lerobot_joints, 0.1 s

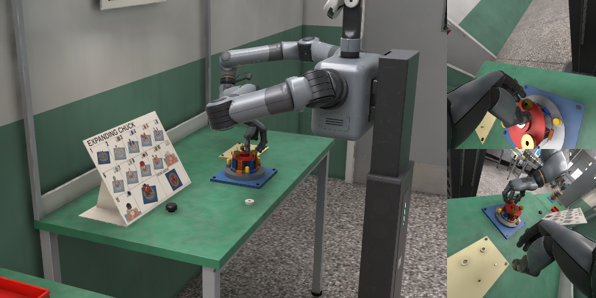R joints 81 58 -83 66 137 -81 -94, 610 -240 172, 0 0 -100, -35 94 0, 28, tips 17 25 123, 26 69 125, 6 70 124, -13 40 66. L joints 64 41 -70 115 92 -67 -41, 411 -48 117, 7 11 -99, 50 85 13, 32, tips 17 -22 124, 26 -71 125, 6 -71 125, -13 -40 66. Torso joints 696. Base. Camera -498 1934 813, 44 -84 -31, -89 -46 0
{"right_j1.pos": 81.0, "right_j2.pos": 58.1, "right_j3.pos": -83.4, "right_j4.pos": 65.5, "right_j5.pos": 136.8, "right_j6.pos": -81.4, "right_j7.pos": -93.8, "right_grip.pos": 29, "right_thumb_x.pos": 17.3, "right_thumb_y.pos": 24.6, "right_thumb_z.pos": 123.4, "right_index_x.pos": 25.5, "right_index_y.pos": 68.8, "right_index_z.pos": 124.8, "right_middle_x.pos": 5.6, "right_middle_y.pos": 69.5, "right_middle_z.pos": 124.4, "right_ring_x.pos": -13.1, "right_ring_y.pos": 40.5, "right_ring_z.pos": 66.5, "left_j1.pos": 63.6, "left_j2.pos": 41.3, "left_j3.pos": -69.6, "left_j4.pos": 114.7, "left_j5.pos": 91.5, "left_j6.pos": -66.8, "left_j7.pos": -40.8, "left_grip.pos": 34, "left_thumb_x.pos": 16.7, "left_thumb_y.pos": -22.0, "left_thumb_z.pos": 124.1, "left_index_x.pos": 25.7, "left_index_y.pos": -70.9, "left_index_z.pos": 125.0, "left_middle_x.pos": 5.6, "left_middle_y.pos": -70.7, "left_middle_z.pos": 124.8, "left_ring_x.pos": -13.1, "left_ring_y.pos": -40.0, "left_ring_z.pos": 66.3, "t1.pos": 695.8, "forward.pos": 0.0, "left.pos": 0.0, "turn_left.pos": 0.0}

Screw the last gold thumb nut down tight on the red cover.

{"right_j1.pos": 81.0, "right_j2.pos": 58.0, "right_j3.pos": -83.4, "right_j4.pos": 65.5, "right_j5.pos": 136.8, "right_j6.pos": -81.4, "right_j7.pos": -93.8, "right_grip.pos": 29, "right_thumb_x.pos": 17.6, "right_thumb_y.pos": 24.8, "right_thumb_z.pos": 123.2, "right_index_x.pos": 26.0, "right_index_y.pos": 69.4, "right_index_z.pos": 124.8, "right_middle_x.pos": 5.6, "right_middle_y.pos": 70.0, "right_middle_z.pos": 124.9, "right_ring_x.pos": -13.3, "right_ring_y.pos": 40.5, "right_ring_z.pos": 66.6, "left_j1.pos": 63.1, "left_j2.pos": 41.9, "left_j3.pos": -69.5, "left_j4.pos": 115.4, "left_j5.pos": 90.7, "left_j6.pos": -65.9, "left_j7.pos": -38.4, "left_grip.pos": 34, "left_thumb_x.pos": 16.2, "left_thumb_y.pos": -21.6, "left_thumb_z.pos": 124.2, "left_index_x.pos": 26.1, "left_index_y.pos": -70.9, "left_index_z.pos": 124.9, "left_middle_x.pos": 5.6, "left_middle_y.pos": -70.6, "left_middle_z.pos": 124.8, "left_ring_x.pos": -13.3, "left_ring_y.pos": -39.9, "left_ring_z.pos": 66.4, "t1.pos": 695.8, "forward.pos": -0.1, "left.pos": 0.0, "turn_left.pos": 0.0}
